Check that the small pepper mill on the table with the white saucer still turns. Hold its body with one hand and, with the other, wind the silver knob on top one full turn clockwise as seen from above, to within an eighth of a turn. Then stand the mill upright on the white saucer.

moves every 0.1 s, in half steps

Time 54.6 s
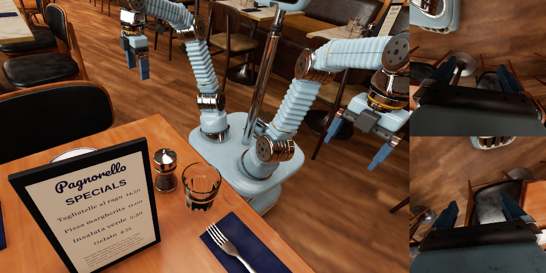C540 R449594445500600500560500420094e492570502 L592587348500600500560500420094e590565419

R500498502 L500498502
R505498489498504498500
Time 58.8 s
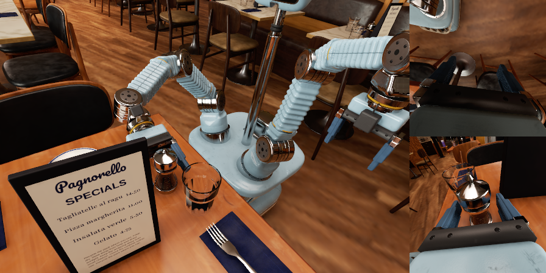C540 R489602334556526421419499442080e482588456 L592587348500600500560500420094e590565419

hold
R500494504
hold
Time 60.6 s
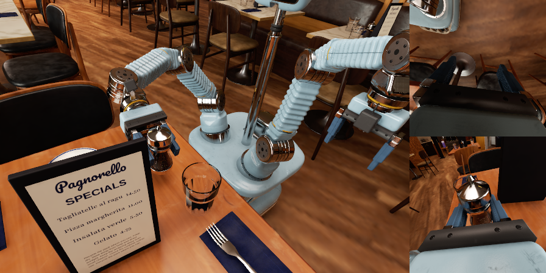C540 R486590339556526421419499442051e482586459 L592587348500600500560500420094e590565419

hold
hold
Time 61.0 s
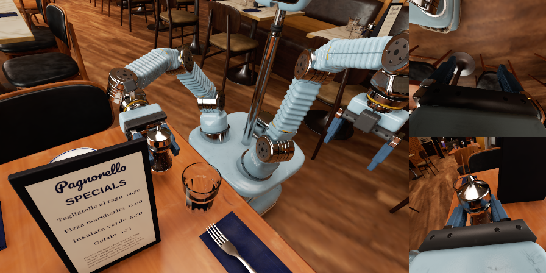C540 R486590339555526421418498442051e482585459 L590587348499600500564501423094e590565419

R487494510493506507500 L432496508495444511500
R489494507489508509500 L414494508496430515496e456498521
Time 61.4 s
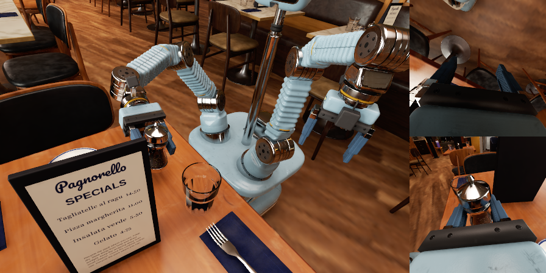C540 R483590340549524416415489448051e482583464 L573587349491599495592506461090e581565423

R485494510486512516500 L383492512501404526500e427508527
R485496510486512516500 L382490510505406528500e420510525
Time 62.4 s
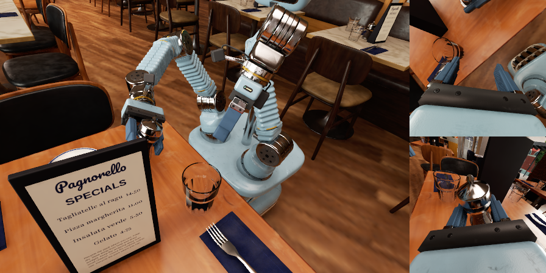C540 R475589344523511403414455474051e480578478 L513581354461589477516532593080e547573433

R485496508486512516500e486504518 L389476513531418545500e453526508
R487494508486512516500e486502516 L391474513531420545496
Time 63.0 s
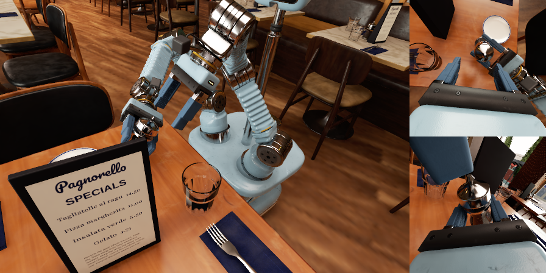C540 R470589346511500401419441491051e477579482 L484576357447579468441492580076e535581434

L474488505510482515500
R500496502 L492494503503494506500
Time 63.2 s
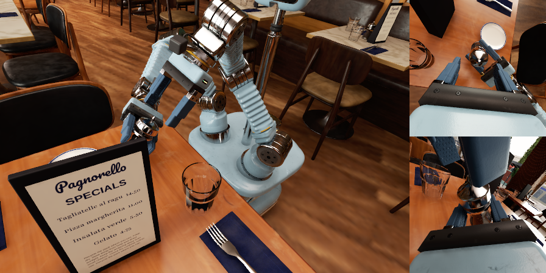C540 R470589346510499400420440492051e478578482 L480575358445577468435485575076e534581434

R500498500498500500500
hold
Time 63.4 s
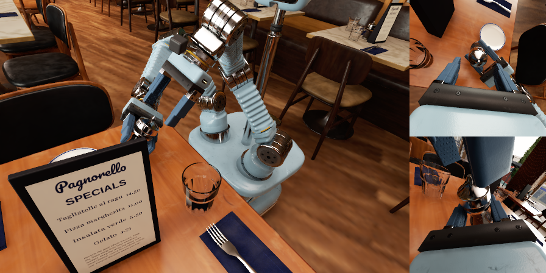C540 R470589346510499400420440493051e478578482 L480575358445577467435485574076e534581434

hold
hold
R502496502
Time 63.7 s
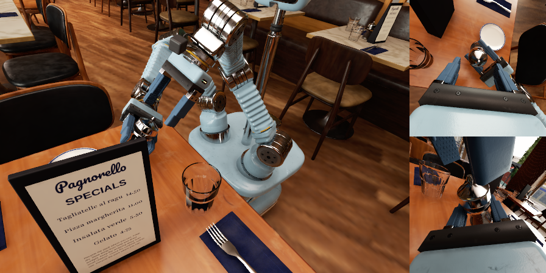C540 R470589346510499400420440493051e478578482 L480575358445577467435485575076e534581434

R504496502 L504494502
hold
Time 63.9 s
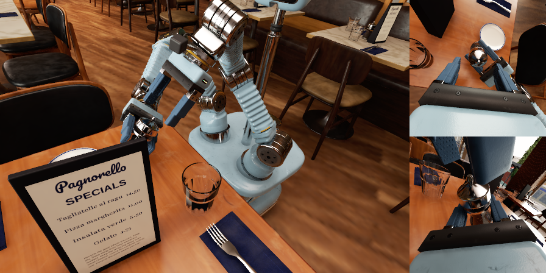C540 R470589346510499401420440493051e478578482 L480575358445577467435485575076e534581434

R504496500
hold
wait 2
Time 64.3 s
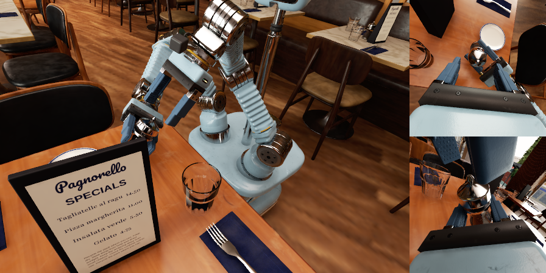C540 R470589346510499400420440493051e478578482 L480575358445577467435485575076e534581434

L487518489
L472538481
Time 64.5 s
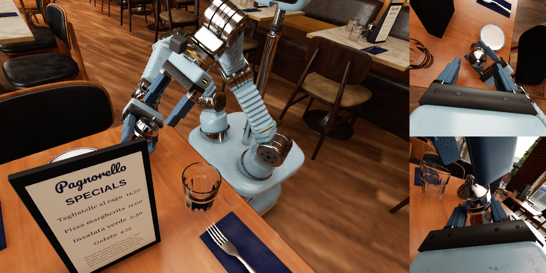C540 R470589346510499400420440493051e478578482 L479576357444577467435485575076e533582434

L467542480
L476530485
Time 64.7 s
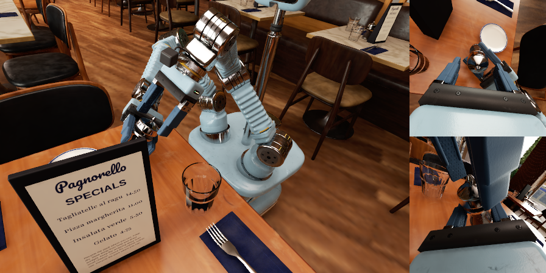C540 R470589346510499400420440493051e478578482 L476580355445577468435485575076e531583434

L487516493
hold
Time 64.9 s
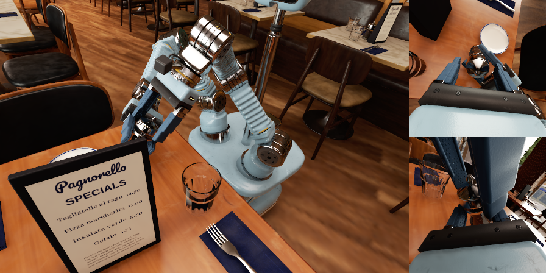C540 R470589346510499400420440493051e478578482 L474583354445577467435485574076e530584434

L502498502
L502496500500500500460
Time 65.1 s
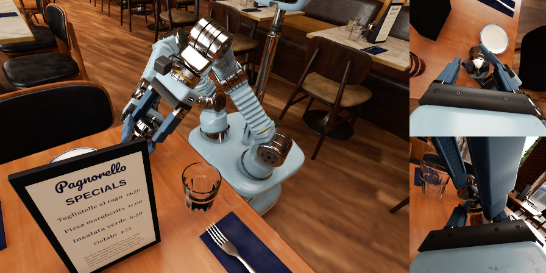C540 R470589346510499401420440493051e478578482 L474583354445577467435485575076e530584434

L502496500500500500460
L502496502500500500460
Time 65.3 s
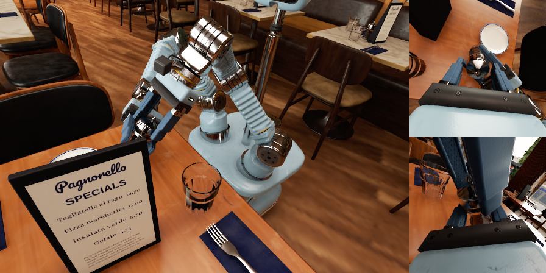C540 R470589346510499400420440493051e478578482 L474583354445577467435485575056e530584434

L502498502500500500460
L502498502500500500490
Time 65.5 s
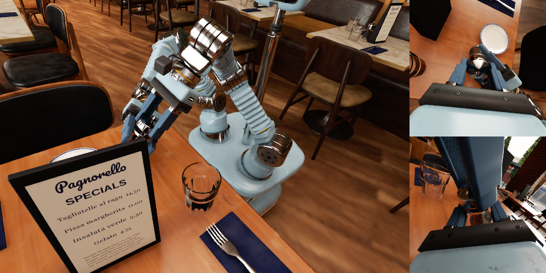C540 R470589346510499401420440493051e478578482 L474583354445577467435485575048e530584434

L502498502500500500490
L502496502498502498490
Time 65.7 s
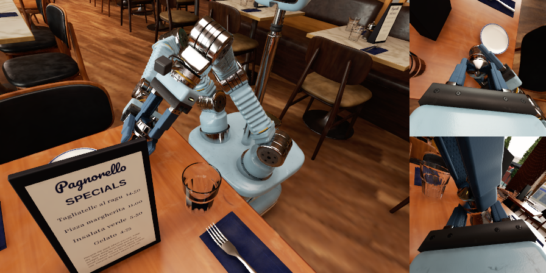C540 R470589346510499401421440493051e478578482 L474583354445577467435485575048e530584434

L502496502487518491500e496504496
L502498502472540483500
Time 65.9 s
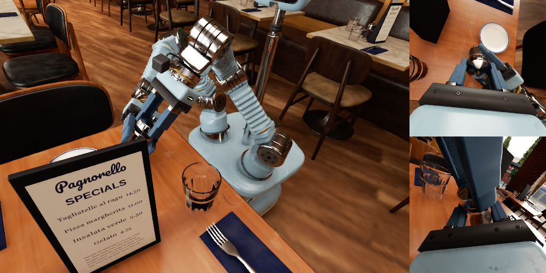C540 R470589346510498401420440493051e478578482 L474583354445577467441492580048e529585434

L502498500455564473500
L502496502441580465500
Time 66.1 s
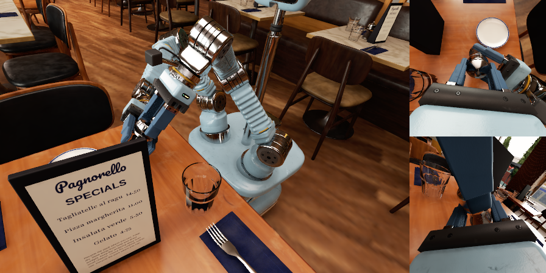C540 R470589346510498400421440493051e478578482 L474583354445577468463513592048e530584434

L502496500437586463500e514490500
L502498500435588461500
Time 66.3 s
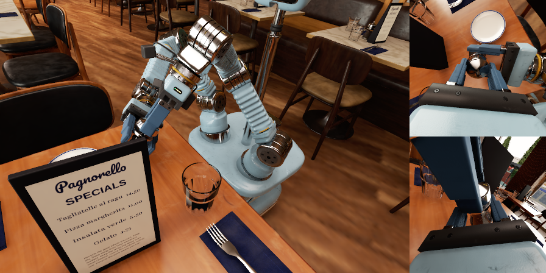C540 R470589346510498401421440493051e478578482 L474583354445577467496537593048e532583434

L502498500437588463500
R502496502 L502496500435590463500
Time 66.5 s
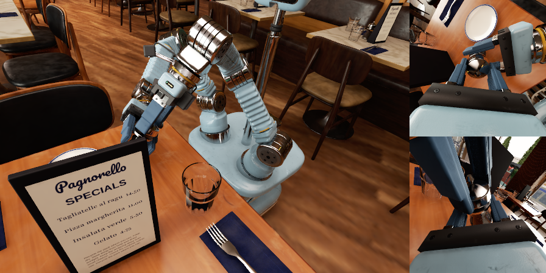C540 R470589346510498400421439493051e478579482 L474583354445577468530555578048e534581434

L502496500435590463500e518488500
L502496500435588463500
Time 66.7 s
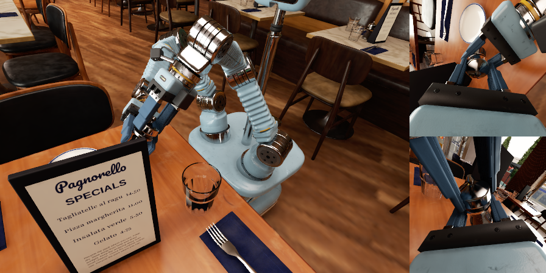C540 R470589345510498400421439493051e478578482 L474583354445577468559563550048e536580434

L502498500435588463500
L502496500435588463500
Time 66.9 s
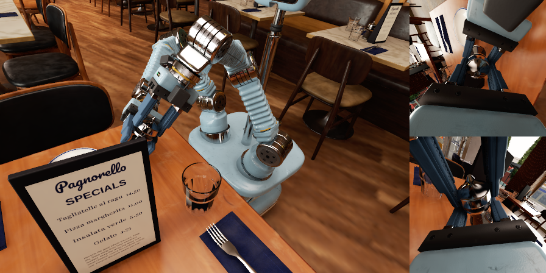C540 R470589345510498400421439493051e478578482 L474583354445577467578561514048e539578434

L502496500437588463500e524486495
L502496500437590463500
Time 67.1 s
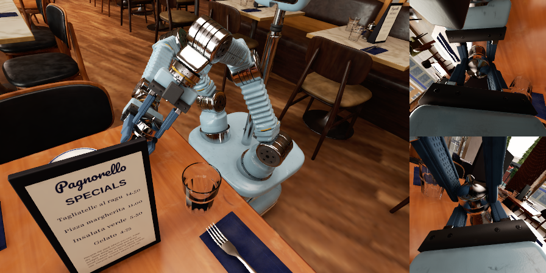C540 R470589345509499400421439493051e478578482 L474583354446577467584548475048e541577434

L502496500435590463500
L502496500438590465500e527484493
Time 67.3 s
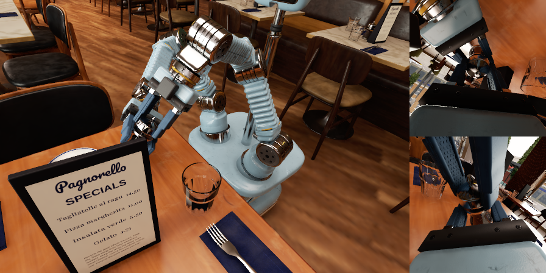C540 R470589345509499400421439493051e478578482 L474583354446577467575527440048e544575433

L502496500438590465500
L500496500437590463500
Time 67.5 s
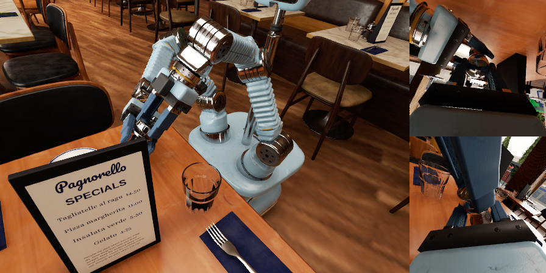C540 R470589345509499400421440493051e478578482 L474583354445577467554502416048e547573432

L500496502437590463500
L500496502437590463500
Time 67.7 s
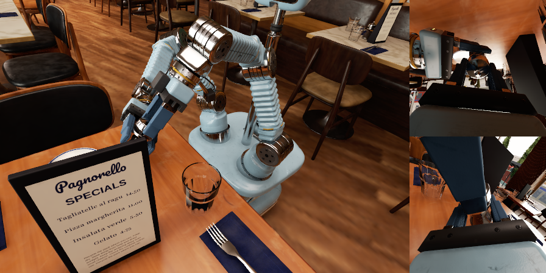C540 R470589346509499400420440493051e478578482 L474583354445577467523476406048e550572431

L502496502437588463500
L502496502437588463500e530490478
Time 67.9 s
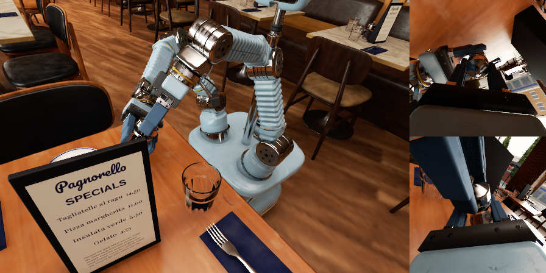C540 R470589346510499400420440493051e478578482 L474583354445577467489454412048e554570429

L500496502437590463500
L500496502437590463500
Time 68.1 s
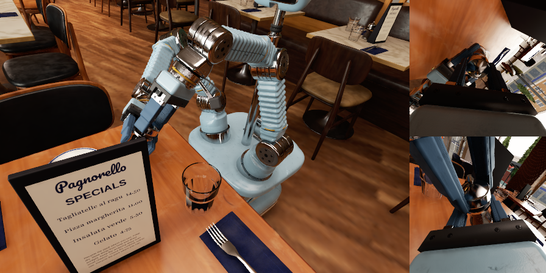C540 R470589346510499400420440493051e478579482 L474583354445577467457440433048e557569426

L500496502437588463500
L500498502437590463500
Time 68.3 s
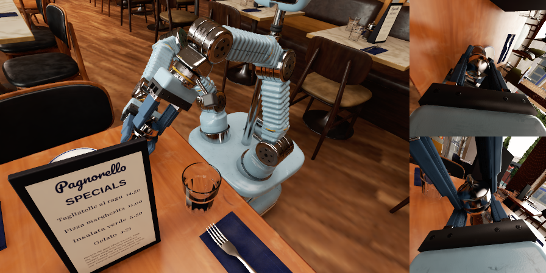C540 R470589346510499400420440493051e478579482 L474583354445577467432436465048e561568424

L500498502437590461500e525492471
L502496502437590463500
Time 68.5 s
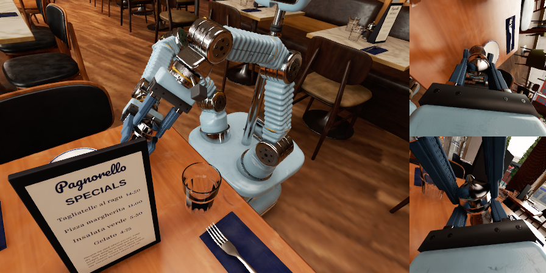C540 R470589346510499400420440493051e478579482 L474583354445577467418443504048e564567421

L502496502437588463500
L502498502439586463500
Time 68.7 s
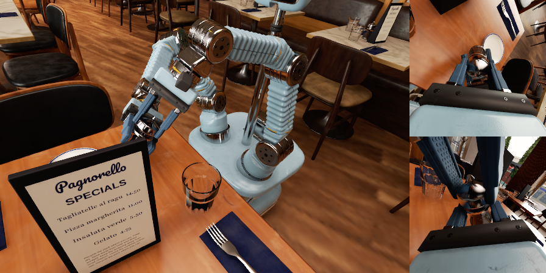C540 R470589346510499401420440493051e478578482 L474583354445577467418459541048e567566418

L500498502448576468500
L500498502459558475500
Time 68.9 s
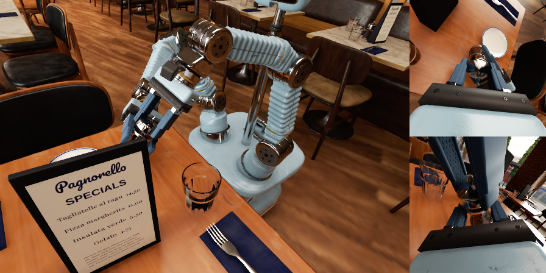C540 R470589346510499400420440493051e478579482 L474583354445577467429477566048e569566415

L502496502476534487500
hold
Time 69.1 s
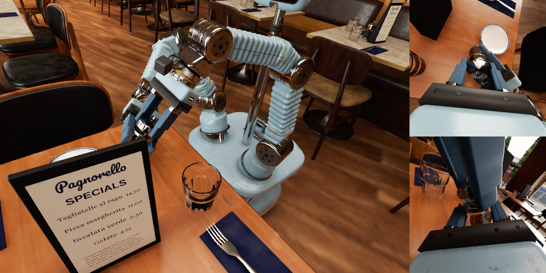C540 R470589346510499400421440493051e478579482 L474583354445577467435485574048e570566413

hold
L500498502500500500500
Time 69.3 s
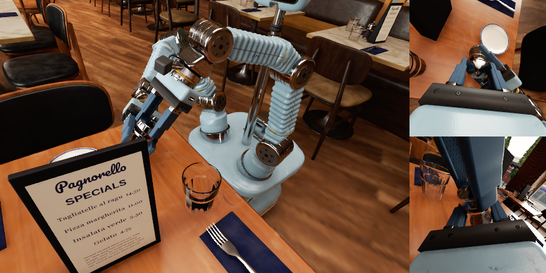C540 R470589346510499400421440493051e478578482 L474583354445577467435485574048e570566413

hold
hold
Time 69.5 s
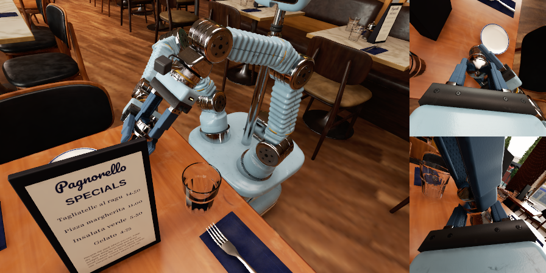C540 R470589346510499400420440493051e478578482 L474583354445577467435485574048e570566413

L502498502500500500526
hold
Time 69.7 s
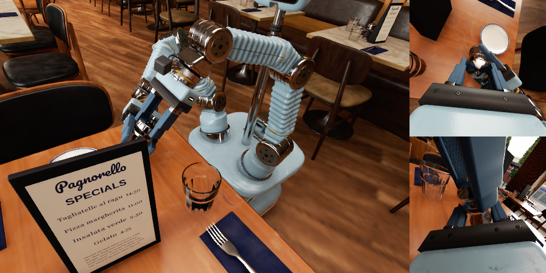C540 R470589346510499400420440493051e478579482 L474583354445577467435485574057e570566413

hold
hold
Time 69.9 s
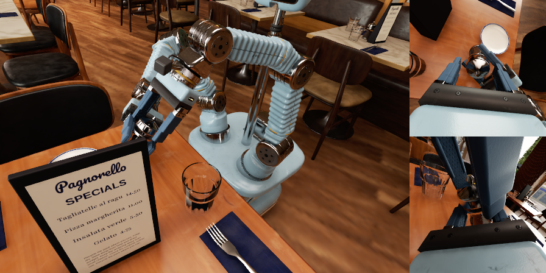C540 R470589346510499401420440493051e478579482 L474583354445577467435485574074e570566413

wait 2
L509486507
L524466515
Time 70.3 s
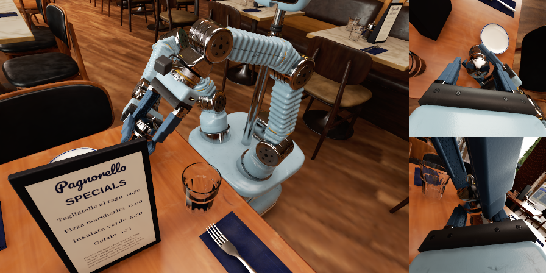C540 R470589346510499400420440493051e478579482 L474583354445577467435485574074e570566413

R494496501502502498500 L539446522500498500500
R480496500505504491500 L551434520502494502500
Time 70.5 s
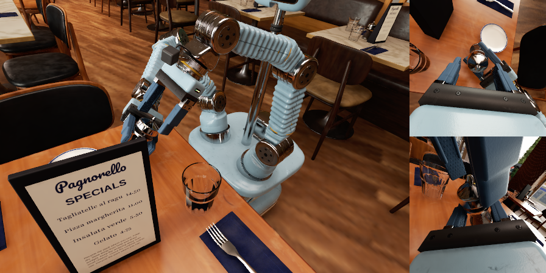C540 R470589345509499400420440493051e478579482 L478578356445577467434485574074e573565413

R466494498508504483500 L559446501504486504500
R451494496509506477500 L563470470506476503500
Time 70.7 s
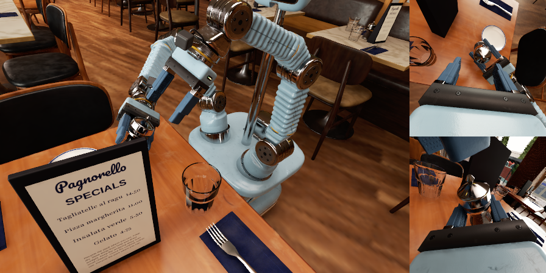C540 R466589345508502400417445492051e476580482 L484572357445576466432483571074e576565413

R439492495513508472500 L556492449506472503500
R429490496514510468500 L548504442506472503500
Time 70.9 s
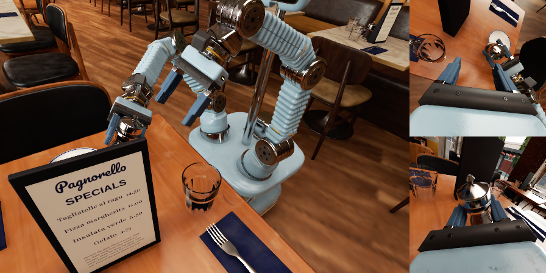C540 R460589345506505400412454493051e475581481 L490571351448577462425480563074e578565412

R427490496516510466500 L537508451504476504500
R425494497516510464500 L528508461504482504500
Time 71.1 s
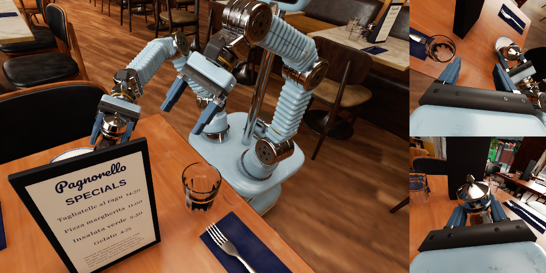C540 R452588344503510401406465493051e478580478 L493572346450577459420478556074e579565411

R427498496516512466500 L520504478502490502500
R427502494516512466500 L509500491
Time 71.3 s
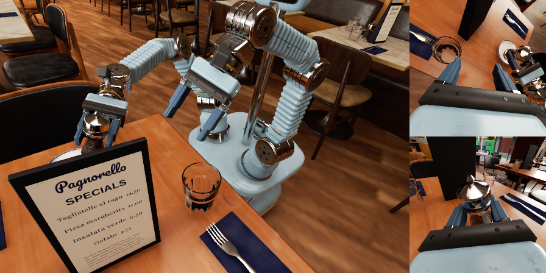C540 R445588344501516401403477495051e479580473 L495573343451577458418476552074e580565411

R433510494514512466500 L504498500500498500500
R443520493513510470500
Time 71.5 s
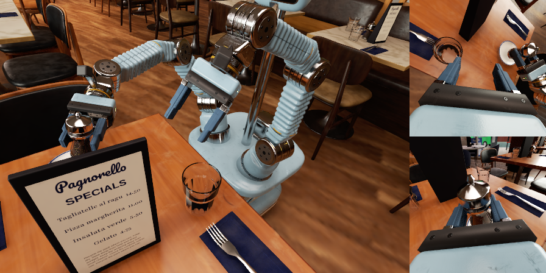C540 R437590343500522402401490498051e479582468 L496573343452577458418476552074e580565411

R459526491510508479500
R475530491505504489500
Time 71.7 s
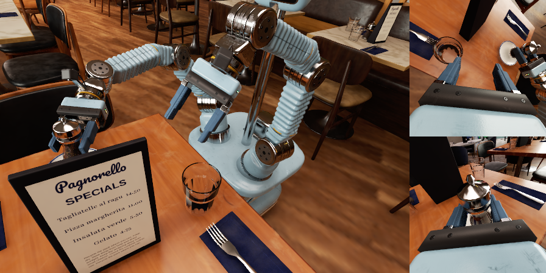C540 R433592342499525403400497500051e478585464 L496573342452577458418476551074e580565411

R487526493
hold
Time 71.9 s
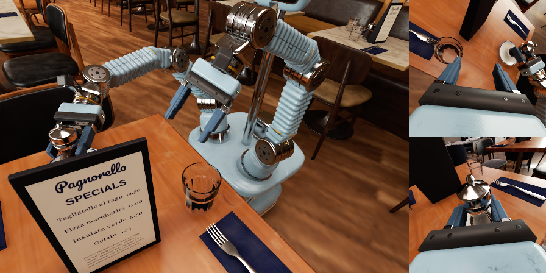C540 R431596341499526403400500501051e477587463 L496573342452577458418476551074e580565411

R500500500
hold
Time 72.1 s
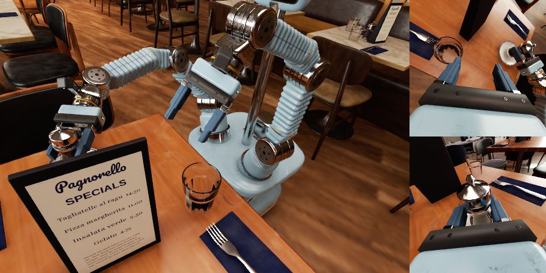C540 R431597340499526403400500501051e477587463 L496573343452577458418476552074e580565411

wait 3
L500496504
hold
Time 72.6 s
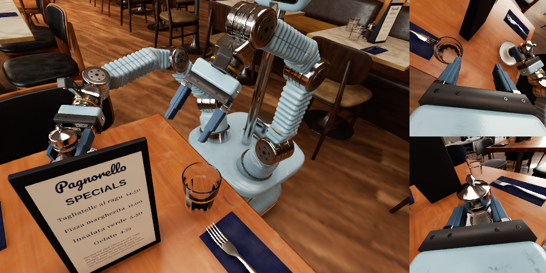C540 R431597340499526403400500501051e477587463 L496573343452577458418476552074e580565411

hold
hold
R500498502500500498500
